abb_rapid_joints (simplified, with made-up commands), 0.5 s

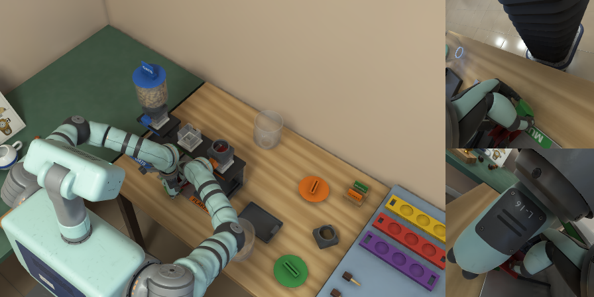R joints 62 12 -64 63 76 -50 6, 502 111 41, -4 6 -100, 44 90 4, 10, tips 12 26 103, 17 48 105, 4 49 105. L joints 65 40 -79 92 94 -80 -22, 444 129 31, 20 47 -86, 29 81 51, 21, tips 13 -16 105, 13 -62 106, 5 -37 63. Torso joints 240. Base. Camera -165 -556 1478, 48 35 -80, 58 -81 -1
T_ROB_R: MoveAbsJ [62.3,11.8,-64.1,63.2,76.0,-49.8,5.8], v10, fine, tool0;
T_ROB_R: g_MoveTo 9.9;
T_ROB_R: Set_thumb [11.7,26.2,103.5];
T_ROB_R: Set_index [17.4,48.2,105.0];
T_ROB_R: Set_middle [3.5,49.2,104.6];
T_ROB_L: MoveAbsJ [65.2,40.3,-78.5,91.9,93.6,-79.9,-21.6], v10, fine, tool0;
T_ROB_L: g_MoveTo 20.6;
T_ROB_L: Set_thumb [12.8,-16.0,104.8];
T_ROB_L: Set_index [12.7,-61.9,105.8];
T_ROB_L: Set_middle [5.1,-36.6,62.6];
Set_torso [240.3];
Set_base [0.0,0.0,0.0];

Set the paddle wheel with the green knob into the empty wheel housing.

T_ROB_R: MoveAbsJ [61.7,11.3,-64.3,62.1,75.7,-48.6,4.6], v10, fine, tool0;
T_ROB_R: g_MoveTo 0.0;
T_ROB_R: Set_thumb [14.7,44.1,97.6];
T_ROB_R: Set_index [17.3,35.1,99.0];
T_ROB_R: Set_middle [3.8,42.0,102.0];
T_ROB_L: MoveAbsJ [65.5,40.0,-78.3,91.0,94.2,-80.1,-22.2], v10, fine, tool0;
T_ROB_L: g_MoveTo 1.2;
T_ROB_L: Set_thumb [16.8,-55.8,87.4];
T_ROB_L: Set_index [18.7,-22.6,86.3];
T_ROB_L: Set_middle [5.1,-36.6,58.7];
Set_base [-0.1,0.1,0.0];
